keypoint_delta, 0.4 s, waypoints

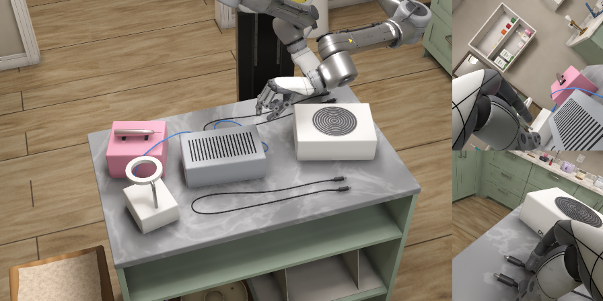R 271 1297 1642, 24 97 8, 40 -3 -92, 7, tips 17 34 122, 18 67 124, 7 47 80, -11 43 72. L 78 1134 1326, -51 81 -28, 85 53 -1, 7, tips 16 -34 134, 16 -68 135, 7 -47 80, -11 -43 72. Base. Camera 1338, -2 69 72, 100 3 0

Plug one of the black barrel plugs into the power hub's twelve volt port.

R517540508500500505503499497t500500500i500500500m500500500r500500500 L500500500504502500496498500t500500500i500500500m500500500r500500500 B500500500
